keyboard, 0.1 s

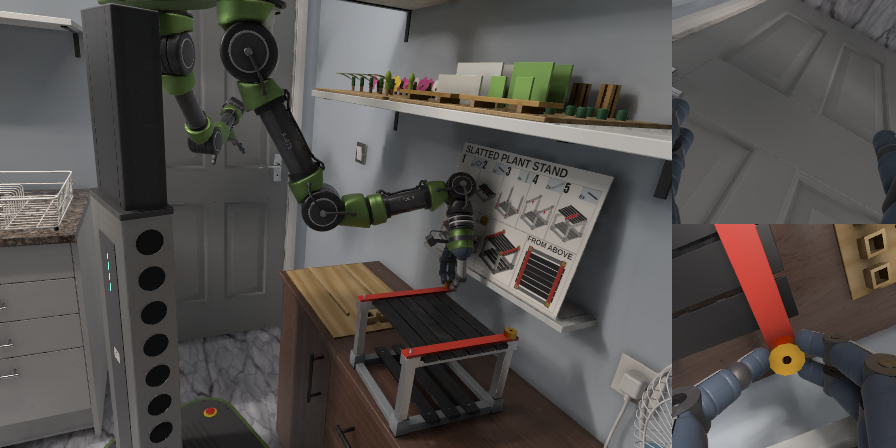R 332 460 978, -1 100 9, -11 -9 99, 16, tips 0 -17 144, 12 16 146, -12 16 146. L -469 360 1947, 1 88 48, -74 33 -59, 126, tips 0 75 145, 12 -74 147, -12 -74 147. Base. Camera 1471, 3 32 95, 100 -8 0

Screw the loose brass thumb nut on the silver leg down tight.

R> d1 e1 x14 thumb 0 -7 2 index 0 4 1 middle 0 6 2
